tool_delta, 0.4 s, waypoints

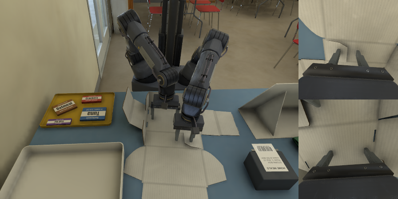R 80 650 663, 0 100 0, -100 0 7, 101. L 154 641 529, -4 100 0, -100 -4 7, 50. Base. Camera 665, 1 63 77, 100 -1 0

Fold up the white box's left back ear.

R500501517500500500499 L498482472503500500540 B500500500
